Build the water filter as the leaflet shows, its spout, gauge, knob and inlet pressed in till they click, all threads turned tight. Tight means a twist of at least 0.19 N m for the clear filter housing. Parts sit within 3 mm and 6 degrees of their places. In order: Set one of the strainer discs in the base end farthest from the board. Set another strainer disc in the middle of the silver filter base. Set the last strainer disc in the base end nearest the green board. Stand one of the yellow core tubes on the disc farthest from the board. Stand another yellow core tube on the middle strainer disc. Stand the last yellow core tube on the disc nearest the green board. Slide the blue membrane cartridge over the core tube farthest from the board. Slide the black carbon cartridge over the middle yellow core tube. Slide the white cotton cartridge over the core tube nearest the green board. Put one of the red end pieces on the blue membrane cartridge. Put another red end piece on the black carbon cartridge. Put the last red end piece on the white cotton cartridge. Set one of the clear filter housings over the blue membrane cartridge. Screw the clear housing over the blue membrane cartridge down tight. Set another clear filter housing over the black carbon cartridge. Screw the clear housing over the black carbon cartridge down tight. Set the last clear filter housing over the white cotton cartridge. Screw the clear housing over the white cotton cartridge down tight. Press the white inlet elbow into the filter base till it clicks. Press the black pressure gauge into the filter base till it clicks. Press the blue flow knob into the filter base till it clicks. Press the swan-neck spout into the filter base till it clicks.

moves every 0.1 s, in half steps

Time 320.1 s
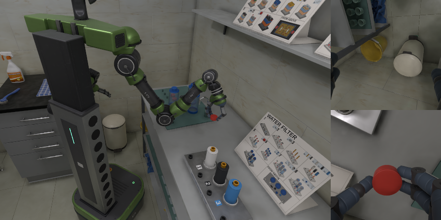C534 R574661483500600501427499569030t500476644i512524646m488523646e504670496 L378708602535590527407537494126t500575645i512426647m488426647e342674512

R517502312498548500500
R515502312498548500500
R513504310498546498500
R513502310498546498500
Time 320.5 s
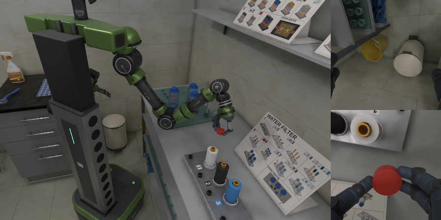C534 R577662450500600501450499587030t500476644i512524646m488523646e508666483 L378708602535590527407537494126t500575645i512426647m488426647e342674512

R511502310498546498500
R511502312498546500500
R509502312498546500500
R509502312498546500500
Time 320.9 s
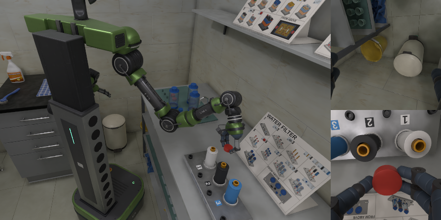C534 R579663424500600501470499595030t500476644i512524646m488523646e512659469 L378708602535590527408537494126t500575645i512426647m488426647e342674512

R507502312498546500500
R507506322498544498500
R504510342496540498500
R502526384496528498500
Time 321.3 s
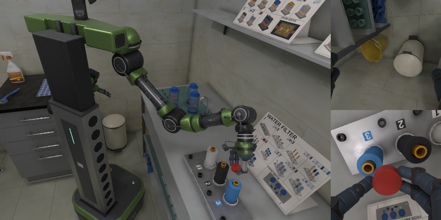C534 R580664393500600501496499600030t500476644i512524646m488523646e516648455 L378708602535590527408538494126t500575645i512426647m488426647e342674512

R502540430496518498500
R500536468
R500522488
R500508498t500509498i500490498m500492498
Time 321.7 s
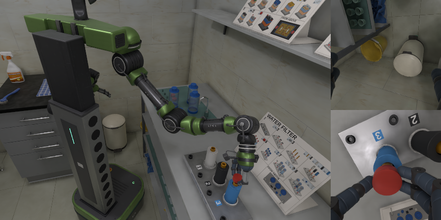C534 R580669386500600500502500600030t500476644i512524646m488523646e516645452 L378708602534590527407537494126t500575645i512426647m488426647e342674512

hold
hold
hold
hold
R498498504
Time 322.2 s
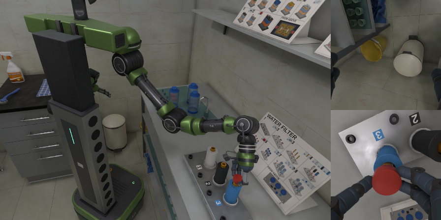C534 R580670386500600500502500600030t500476645i512523647m488523646e516646452 L378708602534590527407537494126t500575645i512426647m488426647e342674512

R498498506
hold
hold
hold
hold
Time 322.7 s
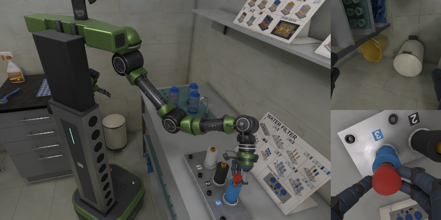C534 R580670387500600499502501600030t500476645i512523647m488523646e516646452 L378708602534590527407537494126t500575645i512426647m488426647e342674512

R498508500502500504500
R498516498504500506500
R498518498
R498514498
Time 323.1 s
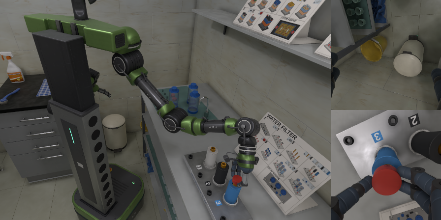C534 R580672386498600501502499600030t500476645i512523647m488523646e516645452 L378708602534590527407537494126t500575645i512426647m488426647e342674512

hold
hold
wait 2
R498500502
hold
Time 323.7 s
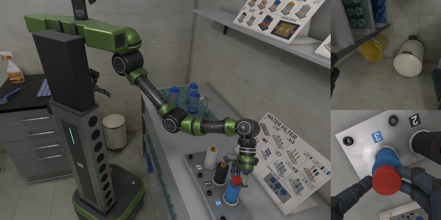C534 R580673386498600501502499600030t500476645i512523647m488523646e516645452 L378708602534590527407537494126t500575645i512426647m488426647e342674512

R498502502
R498502502
R498504502
R498506502
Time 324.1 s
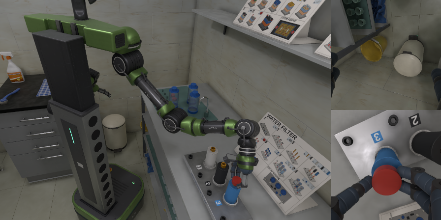C534 R580674386498600501502499600030t500476645i512523647m488523646e516645452 L378708602534590527407537494126t500575645i512426647m488426647e342674512

R498510500
R498512500
R498512500
R498510502
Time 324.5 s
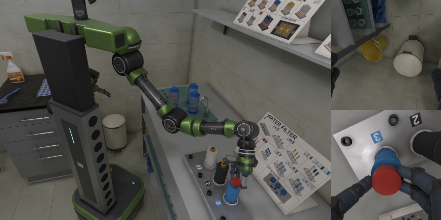C534 R580675386497600501502499600030t500476645i512523647m488523646e516646452 L378708602534590527407537494126t500575645i512426647m488426647e342674512

hold
R498502502
hold
hold
Rt500505499i500495499m500496499
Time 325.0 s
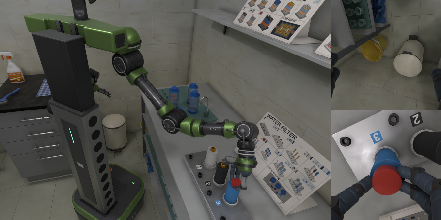C534 R580677386498600501502499600030t500476645i512523647m488523646e515646452 L378708602534590527407537494126t500575645i512426647m488426647e342674512

Rt500501500i500499500m500499500
Rt500499500i500502500m500502500
R498492500t500497500i500503500m500503500
R498462502t500496500i500504500m500504500
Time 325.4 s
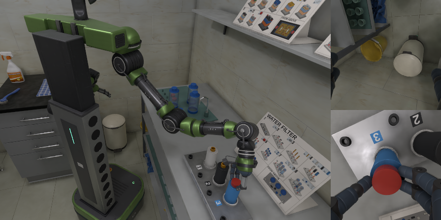C534 R580677386497600501502499600034t500474645i512526647m488525646e515646452 L378708602534590527407537494126t500575645i512426647m488426647e342674512

R498428510500498500500t500492500i500508500m500508500
R504416546500488500500t500492500i500508500m500509500
R508426592500478500500
R514452632500466500500
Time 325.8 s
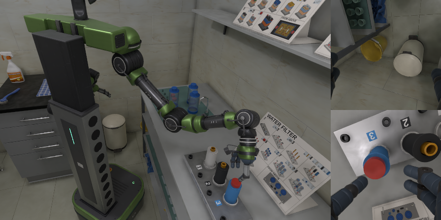C534 R581665394498600501495499600051t500465645i512534647m488534646e517646454 L378708602534590527407537494126t500575645i512426647m488426647e342674512

R516470656500460500500
R515484668502458502500
R513490672502458502500
R511492672502456500500
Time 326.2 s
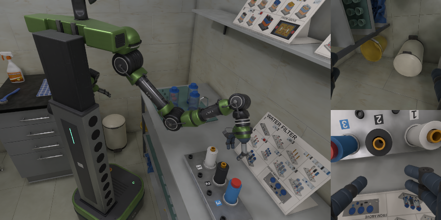C534 R584662420497600500473499596053t500465645i512534647m488534646e517654466 L378708602534590527407537494126t500575645i512426647m488426647e342674512

R509492672502456500500
R505490674502456500500
R503490674500454500500
R499490674502454500500
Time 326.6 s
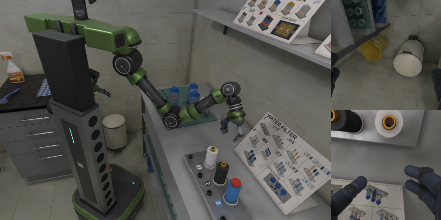C534 R585661447498600499450500587053t500465645i512534647m488534646e515660479 L378708602534590527407537494126t500575645i512426647m488426647e342674512

R497492672502454500500
R493490672502456500500
R487492670502454500500
R483490670502454500500
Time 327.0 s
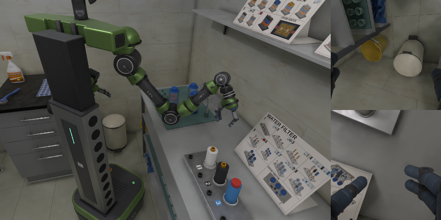C534 R585659474498600499430499572053t500465645i512534647m488534646e513663491 L378708602534590527407537494126t500575645i512426647m488426647e342674512

R477490670502454500500
R471490670502454500500
R467490668502454500500
R459490666502454500500
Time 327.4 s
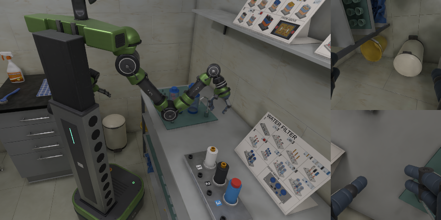C534 R582658498498600499416499555053t500465645i512534647m488534646e510666502 L378708602534590527407537494126t500575645i512426647m488426647e342674512

R455490664502454498500
R449490664502454498500
R445490662502454500500
R439490662502454500500
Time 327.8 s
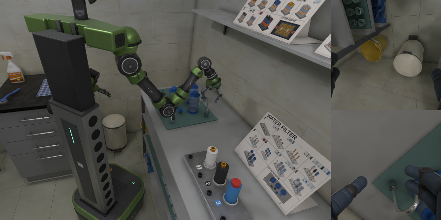C534 R574657527499600499404500529053t500465645i512534647m488534646e506667513 L378708602534590527407537494126t500575645i512426647m488426647e342674512

R434490660502454500500
R430490656502454500500
R426492654502454500500
R422496652502454500500
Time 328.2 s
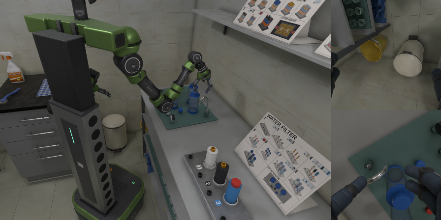C534 R564656552500600499400500504053t500465645i512534647m488534646e501667524 L378708602534590527407537494126t500575645i512426647m488426647e342674512

R418502652502454500500
R416506650502456500500
R412508648502456500500
R410510646502456500500
